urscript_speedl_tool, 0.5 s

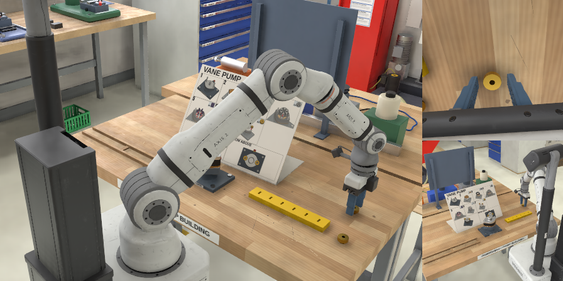R 444 804 1132, 0 100 0, 67 0 74, 46. Base. Camera 1675, 2 47 88, 100 -3 0

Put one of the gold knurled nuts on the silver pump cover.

speedl(in_tool([0.000, 0.000, -0.001, 0.00, 0.00, 0.00]), a=5)
rq_move(255)
set_base([0.000, 0.000, 0.000])
